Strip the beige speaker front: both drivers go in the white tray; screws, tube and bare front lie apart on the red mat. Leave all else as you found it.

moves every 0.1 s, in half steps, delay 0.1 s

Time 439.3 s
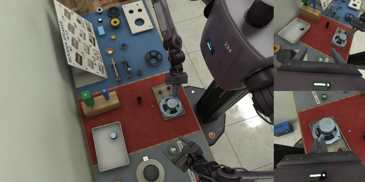C568 R543774357503575434400500496008e515683464 L529737288454571553575500566084e635681253

R432478502500528500500
R422490505500532500500
R419498505500534500500
R418506506501534502500
R420512506500532503500e493502490
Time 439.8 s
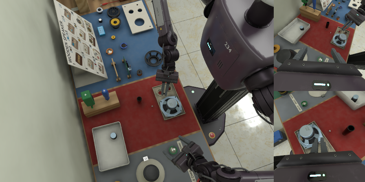C568 R527769358489575435402501518008e516679468 L529737288454571553575500566084e635681253

R432522505498528501500
R445530506500524500500
R466534505500516500500
R484532502
R497526502
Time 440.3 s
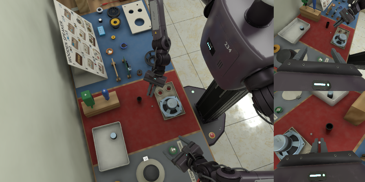C568 R508775359471575441410500544008e515682464 L529737288454571553575500566084e635681253

R501520502
R503514500
R501510502500500500513
R501506502
hold
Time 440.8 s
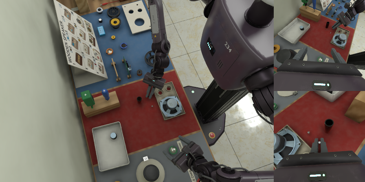C568 R507781359471575441411500545008e515685462 L529737288454571553575500566084e635681253

hold
hold
hold
R504476509 L503504510498508501500
R507452517 L502512523498518501483
R500430524500498500500 L501524542499526498500
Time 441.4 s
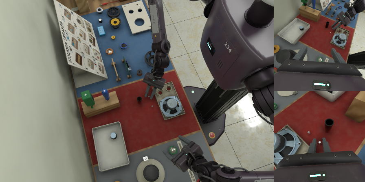C568 R507780360471575441411500545021e515684463 L529738289455571554577500564084e635681252

R487414527498492501518 L501534556499532498472e440490462
R466412528498488501500 L501540566497534500500e437512474
R447420529498488501530 L503546572497532500476e436542494
R431432531497486502500 L503550575497532500500e439566515
R421444531496484501540 L503552579497534500489
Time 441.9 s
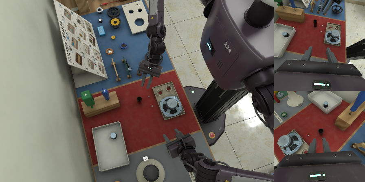C568 R500758367474574438408500538021e521667476 L529748304473572564592500539045e619683245

R415456532497486500530 L502552578497534500500
R410466533498486501529 L501554573497534500487e430558529
R410478533498484501500 L502556568497532500500e427540521
R416492531497484500510 L504556556497530500500e429526515
R437506522496486501500 L505548541498522501500e447520516
